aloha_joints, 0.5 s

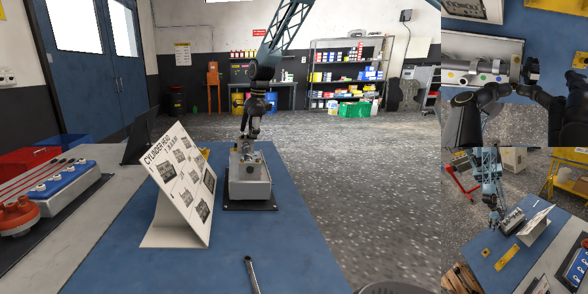R joints -34 50 -34 103 49 35 22, 751 119 174, 12 3 -99, 63 -78 5, 6, tips 0 -17 158, 30 106 171, 0 12 160, -30 105 171. Torso joints 708. Base. Camera 256 944 465, 60 -73 -33, -78 -62 -3
[-0.597, 0.878, -0.591, 1.790, 0.861, 0.613, 0.377, 0.04, 0.000, -0.017, 0.158, 0.030, 0.106, 0.171, 0.000, 0.012, 0.160, -0.030, 0.105, 0.171, 0.708, 0.000, 0.000, 0.000]

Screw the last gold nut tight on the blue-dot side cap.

[-0.718, 0.956, -0.771, 1.792, 1.055, 0.722, 1.196, 0.00, 0.000, -0.014, 0.156, 0.030, 0.105, 0.171, 0.000, 0.008, 0.158, -0.030, 0.106, 0.170, 0.707, 0.000, 0.000, 0.000]
